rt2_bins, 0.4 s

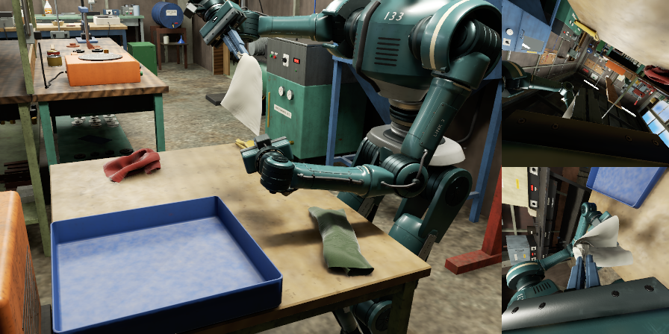R 449 -81 365, -22 73 -65, 54 -46 -70, 5. L 423 -19 157, -25 -97 0, 93 -24 -28, 2. Base. Camera 873 958 518, -37 -85 -37, -92 40 2

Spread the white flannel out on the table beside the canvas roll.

0 127 125 126 128 128 123 243 128 129 131 127 116 130 246 128 128 128
